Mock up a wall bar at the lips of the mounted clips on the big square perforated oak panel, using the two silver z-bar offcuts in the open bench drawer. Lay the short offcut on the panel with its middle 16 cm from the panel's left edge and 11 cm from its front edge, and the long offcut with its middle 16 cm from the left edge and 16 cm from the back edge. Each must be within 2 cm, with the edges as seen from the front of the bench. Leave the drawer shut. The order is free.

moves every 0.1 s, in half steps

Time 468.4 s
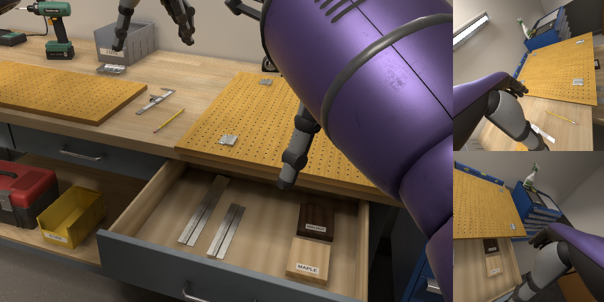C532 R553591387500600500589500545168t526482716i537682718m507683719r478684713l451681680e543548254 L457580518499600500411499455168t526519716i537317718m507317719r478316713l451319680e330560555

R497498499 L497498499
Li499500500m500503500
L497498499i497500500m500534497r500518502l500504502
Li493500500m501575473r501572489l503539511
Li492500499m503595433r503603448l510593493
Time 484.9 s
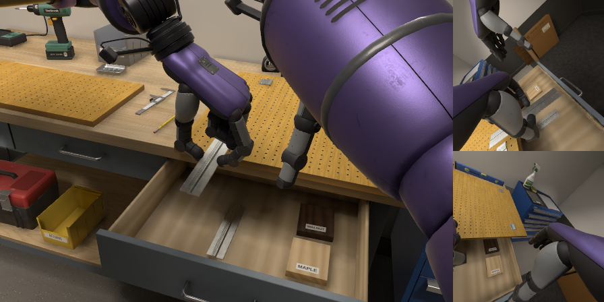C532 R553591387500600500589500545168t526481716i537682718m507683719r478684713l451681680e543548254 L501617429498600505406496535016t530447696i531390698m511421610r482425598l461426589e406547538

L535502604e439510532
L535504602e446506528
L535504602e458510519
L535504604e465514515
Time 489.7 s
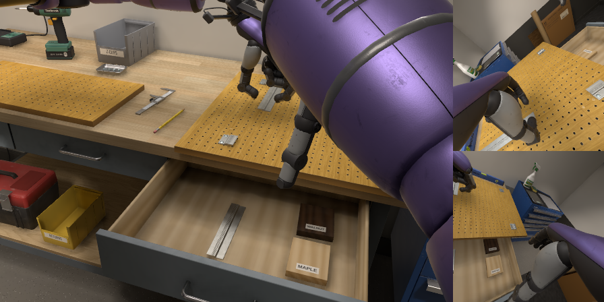C532 R553591387500600500589500545168t526481716i537682718m507683719r478684713l451681680e543548254 L537621518499600503406498533027t529455696i529381698m511423630r483430616l463432604e387551547

L467496395
L468498393
L468500394
L468500393497500503500e526506489
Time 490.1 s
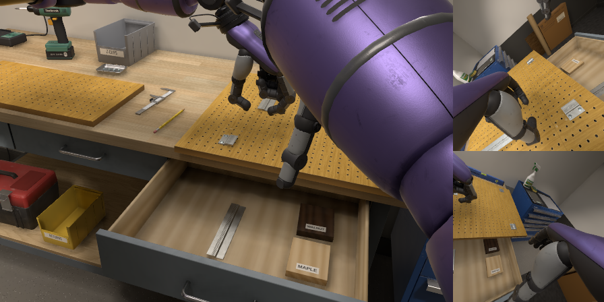C532 R553591387500600499589500545168t526481716i537682718m507683719r478684713l451681680e543548255 L530621495499600503405498533027t529455696i529381698m511423630r483430616l463432604e385550548

L466500393e529504487
L466498393e535506485
L468500394e539508484
L468500394497502503500e541506483
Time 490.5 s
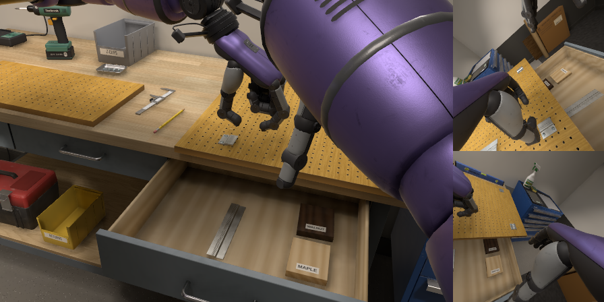C532 R553591387500600500589500545168t526481716i537682718m507683719r478684713l451681680e543548254 L524621475499600502405498532027t529455696i529381698m511423630r483430616l463432604e388549547

L468498393e543506483
L466498393e548510479
L468498393e553510475
L468500394497500503500e553508475
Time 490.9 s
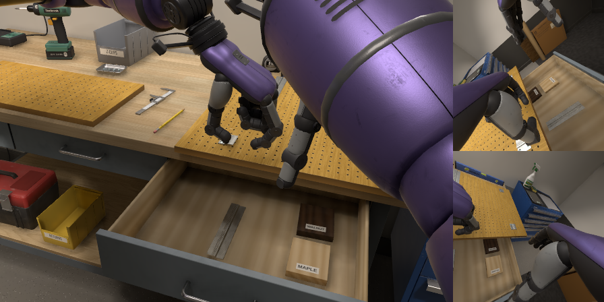C532 R553591387500600500589500545168t526481716i537682718m507683719r478684713l451681680e543548254 L517621452498600502405498532027t529455696i529381698m511423630r483430616l463432605e395549544

L468500393e556508471
L467504395
L467512397
L470536405
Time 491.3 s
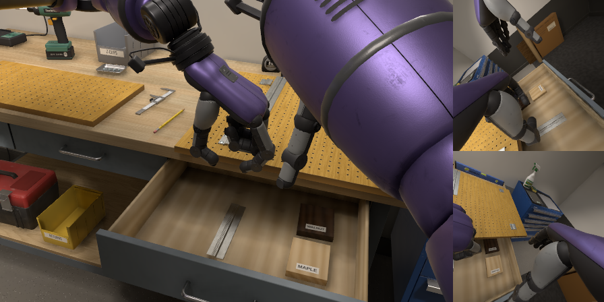C532 R553591387500600500589500545168t526481716i537682718m507683719r478684713l451681680e543548254 L509623426498600501405497531027t529455696i529381698m511423630r483430616l463432604e406550537

L475562420
L482586445498500501500e527558475
L488600468e509564484
L494606489497502499500e493572492
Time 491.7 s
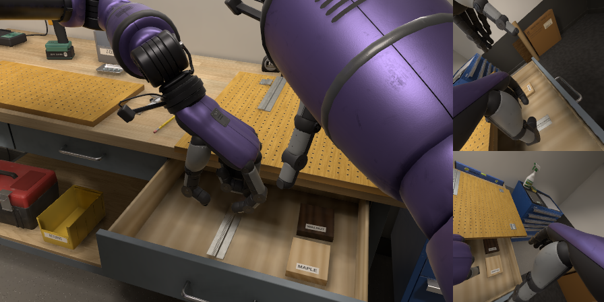C532 R553591387500600500589500545168t526481716i537682718m507683719r478684713l451681680e543548254 L506643415497600502405496531027t529455696i529381698m511423630r483430616l463432605e414560531

L496606501e483572495
L498604507e480570497
L498594507e482562496
L498572507e484548497
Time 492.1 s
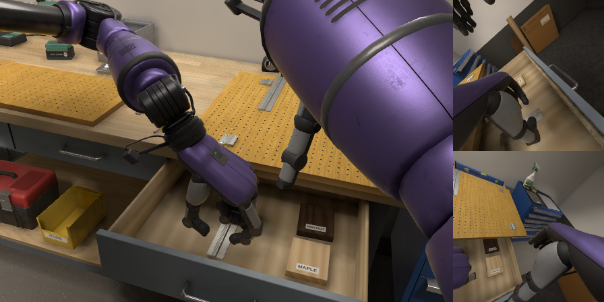C532 R553591387500600500589500545168t526481716i537682718m507683719r478684713l451681680e543548254 L505665416496600501405496532027t529455696i529381698m511423630r483430616l463432605e412574529

L498546505e488534496
L499520504
hold
L498500501
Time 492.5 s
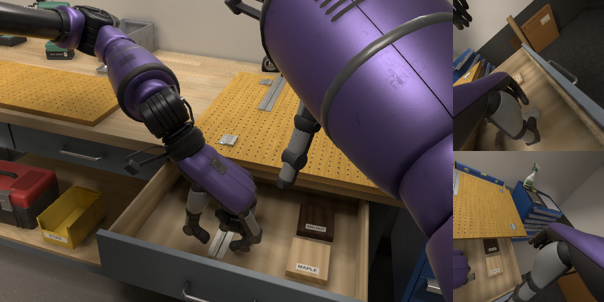C532 R553591387500600500589500545168t526481716i537682718m507683719r478684713l451681680e543548254 L506669416497600501405497531027t529455696i529381698m511423630r483430616l463432605e410578529

hold
hold
hold
L498506501
L498516501
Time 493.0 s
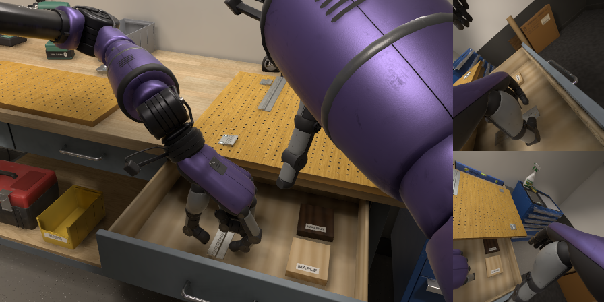C532 R553591387500600500589500545168t526481716i537682718m507683719r478684713l451681680e543548254 L506670416497600501405497531027t529455696i529381698m511423630r483430616l463432605e410578529

L498520501
L497516499
L497508499
hold
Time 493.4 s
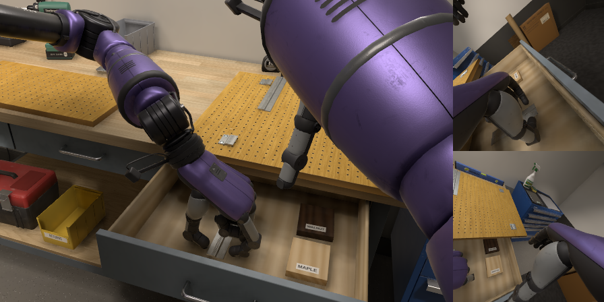C532 R553591387500600500589500545168t526481716i537682718m507683719r478684713l451681680e543548254 L506674417497600501405497531027t529455696i529381698m511423630r483430616l463432605e409581529

L497500499
L499500498500498500500
hold
Lt500496500i500504500
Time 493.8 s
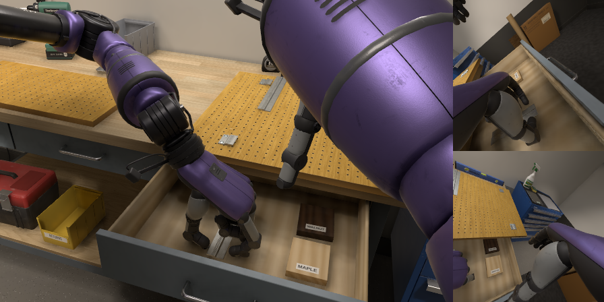C532 R553591387500600500589500545168t526481716i537682718m507683719r478684713l451681680e543548254 L506674417497600500405497530026t529455696i529382698m511423630r483430616l463432605e409581529

Lt500488500i501512501
Li501512500
Lt500489500i501512500
Lt501500499i501502499l500500499
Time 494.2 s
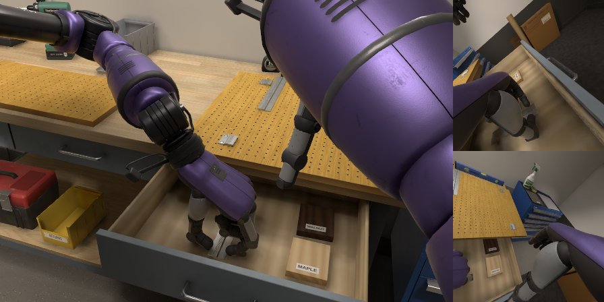C532 R553591387500600500589500545168t526481716i537682718m507683719r478684713l451681680e543548254 L506673416498600500405498530014t529447697i530390699m511424630r483430616l463432605e409581528

Lt501496497i501506496m500500496r500499496l500499496
Lt501491495i502510494m500501494r500500495l501500495
Lt501489496r500500495l501499495
L497498499t501488497i502511496m500500494r500500495l501499496
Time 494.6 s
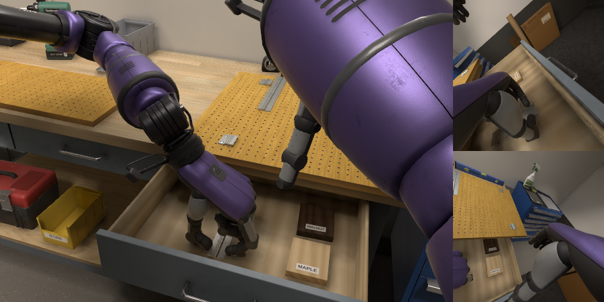C532 R553591387500600500589500545168t526481716i537682718m507683719r478684713l451681680e543548254 L506674417497600500405497530014t530448696i530390698m511424624r483430611l463431600e409581529

L497492499m500500494r500499495l501499496
L497484499m500500494r500499495l501499496
L497476499t500489496m500500495r499499495l500499496
L497470499m500500495r499499495l500499496
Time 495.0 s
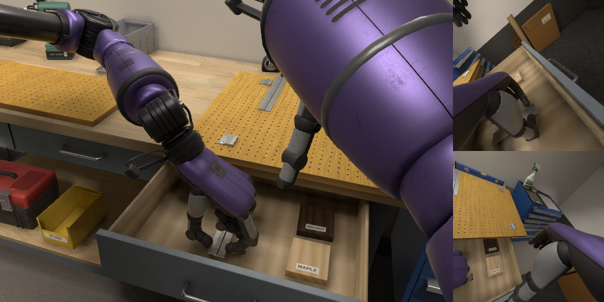C532 R553591387500600500589500545168t526481716i537682718m507683719r478684713l451681680e543548254 L506672417498600500405498530014t530447696i530390698m511424618r483429606l463430595e409580529

L497468499m500500495r499499495l500499496e511478500
L499472498m500499495r500499496l500499496
L499484498r500498497l500499497
Lm500498497r500498498l500499498
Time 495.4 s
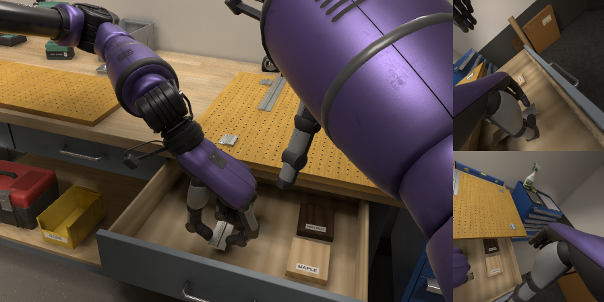C532 R553591387500600500589500545168t526481716i537682718m507683719r478684713l451681680e543548254 L506666417498600500405498530014t530447696i530390698m512423612r483429600l462428590e410576530

hold
Lm500498499r499497499
L497496497
L494486489500502500500
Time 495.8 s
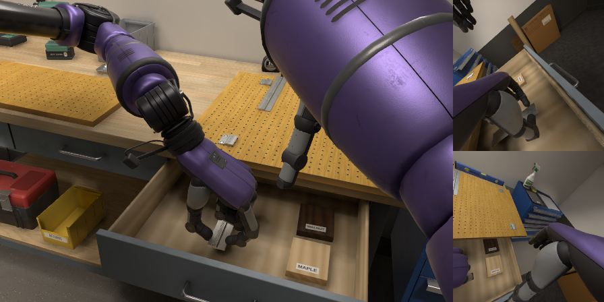C532 R553591387500600500589500545168t526481716i537682718m507683719r478684713l451681680e543548254 L506665416497600500405497531015t530447696i530390698m511421610r482425598l461427589e410576530

L491474476
L484456457500504500500
L480440444498504501500
L479420448500504500500e535464485
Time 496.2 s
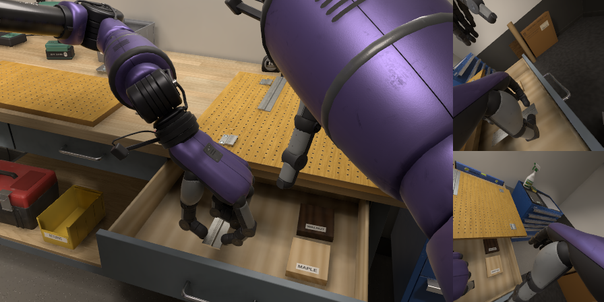C532 R553591387500600500589500545168t526481716i537682718m507683719r478684713l451681680e543548254 L502655407498600499406498533015t530447696i530390698m511421610r482425598l461427589e414574528

L481408458501504502500e536448487
L488398472e529440492
L493396488503502503500e524436496
L496392501e513434502
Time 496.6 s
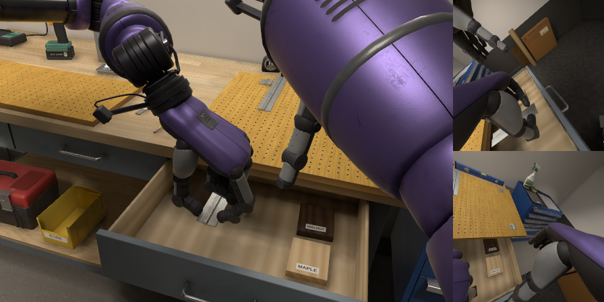C532 R553591387500600500589500545168t526481716i537682718m507683719r478684713l451681680e543548254 L500633402498600500406498534015t530447696i530390698m511421610r482425598l461427589e420561526

L499400515503500501500e501438508
L510424545503500501500
L519454576
L526482597
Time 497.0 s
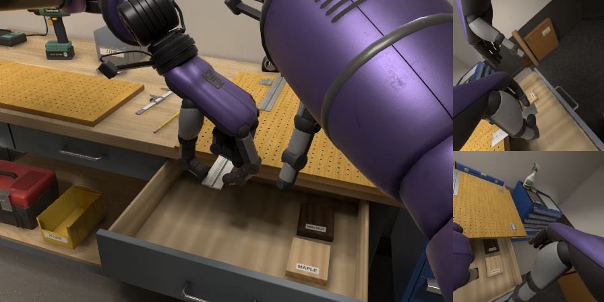C532 R553591387500600500589500545168t526481716i537682718m507683719r478684713l451681680e543548254 L503618414498600501406498534015t530447696i530390698m511421610r482425598l461427589e416549531

L529502604
L526510603
L526508601e444508533
L528506601e454504525
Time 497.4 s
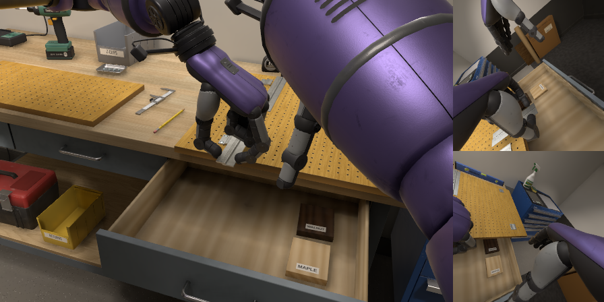C532 R553591387500600500589500545168t526481716i537682718m507683719r478684713l451681680e543548254 L510621437497600500406497535015t530447696i530390698m511421610r482425598l461427589e402550540

L528506601e459506521
L526512597
L524516589
L517528564
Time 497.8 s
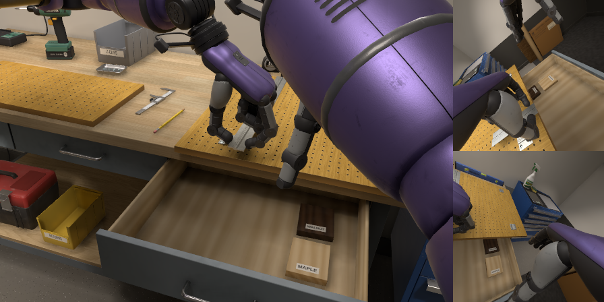C532 R553591387500600500589500545168t526481716i537682718m507683719r478684713l451681680e543548254 L517624458497600500406497535015t530447696i530390698m511421610r482425598l461427589e392551545

L510540539
L503538514
L498526501t499492497i501509496
L497510497t500497499i501503499
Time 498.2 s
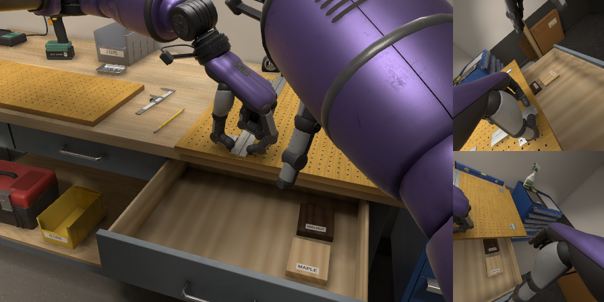C532 R553591387500600500589500545168t526481716i537682718m507683719r478684713l451681680e543548254 L518631461497600500406497534015t530447696i530390698m511421610r482425598l461427589e389555546

Lt500501500i500499500l500500501
L499498496t500502500i500497500l500500501
Lt500504500i499496500l501500500
Lt500505500i499495500l501500500
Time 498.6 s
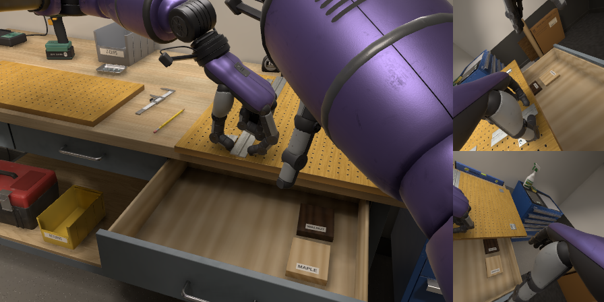C532 R553591387500600500589500545168t526481716i537682718m507683719r478684713l451681680e543548254 L518631461498600501406498534018t530449696i530388698m511421610r482425599l461427590e390556546

Lt500506500i499492500m500502509r500501503l501503506
Lt499504500m500504513r500504511l500502506
Li499497500m500503513r500502507l502503510
Lm499500510
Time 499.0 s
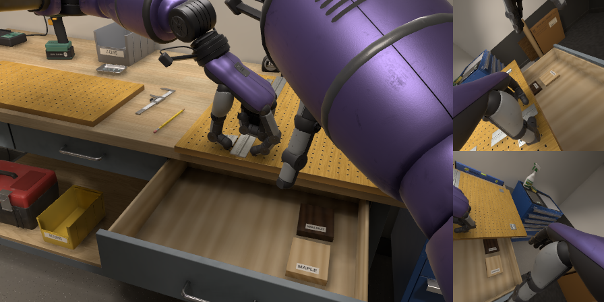C532 R553591387500600500589500545168t526481716i537682718m507683719r478684713l451681680e543548254 L518631461498600501406498534026t529455696i529381698m511425623r482428607l462430598e390555546

Lm499499507r500503506l502502506
Lm500499505l501501504
Lm500500503r500503506
R497498497 L497496499r500500503l500500502
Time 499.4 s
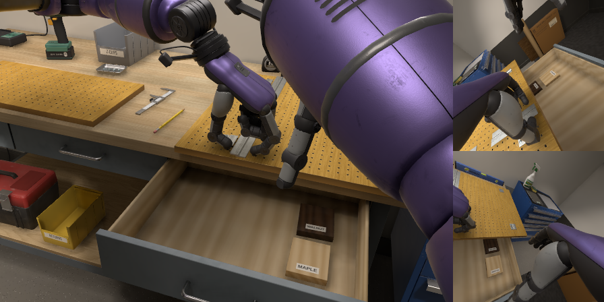C532 R553591387500600500589500545168t526481716i537682718m507683719r478684713l451681680e543548254 L518631461498600501406498534026t529455696i529381698m511424629r483431613l463432603e390555546

R495502491503504503500 L497484499r500499502
R492506484506510506500 L497466499t499502503i498496507r500499502e515486495
R490510472511518513500 L492438501t498507514i498492519e510470498
R486516462514524516500 L482418502t498522521i499486518r500499501
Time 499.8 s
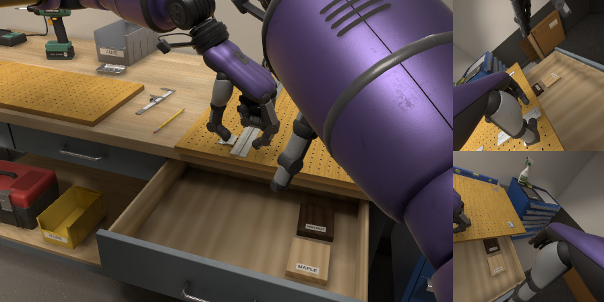C532 R552593384495600505592502538168t526481716i537682718m507683719r478684713l451681680e542551250 L517624461498600501406498534031t528457701i527376707m511424630r483430615l462432604e389551546

R484520457515524518500 L467410508t498529517i500486510
R483520457513526519500 L453412512t499519508i500484504
R483520459514526521500 L450416514t499507501
R483520459512526521500 L454424514t500500499e481470507
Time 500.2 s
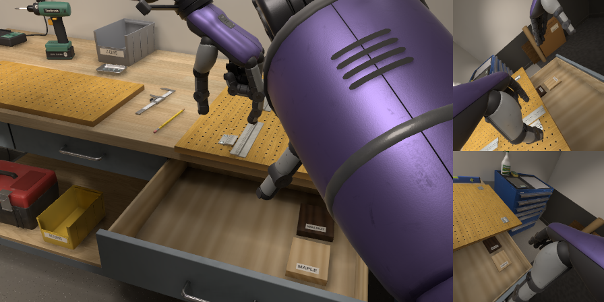C532 R548597376485597520597511520168t526481716i537682718m507683719r478684713l451681680e539557237 L509605464500600501406499534066t526482719i526356719m511424630r483430616l462432604e381543550

R484522457511526519500 L465444510t500499499e492476503
R484522457511526519500e481522460 L477464506
R483522457511526519500e479520454 L486484503t500499500
R485520459511526519500
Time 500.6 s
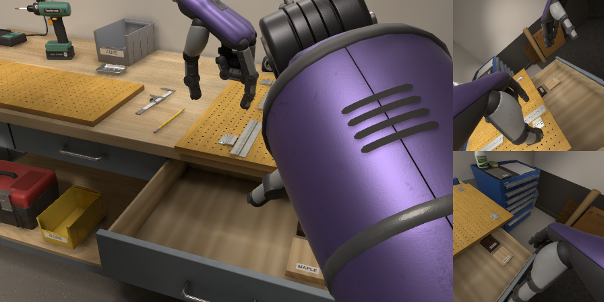C532 R543602367476590537597526499168t526481716i537682718m507683719r478684713l451681680e533562224 L503596466499600501406499534066t526481718i526355720m511424630r483430616l462432604e376538551

R483524457509526520500
R485522459509526518500
R481522460509526520500
R482524462509526520500
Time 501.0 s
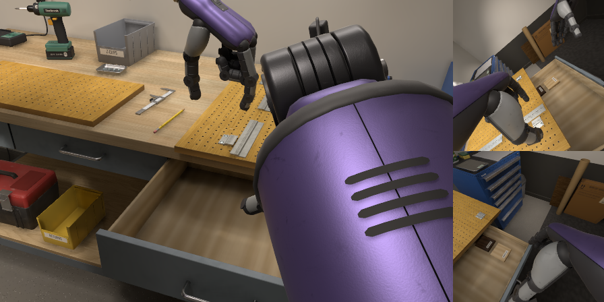C532 R539607359473582551590541482168t526481716i537682718m507683719r478684713l451681680e526565211 L503597466498600501406498534065t526481718i526355720m511424630r483430616l462432604e377538551

R487534464507524521500
R494542470510524522500
R498552477509522524500
R502560482509520524500
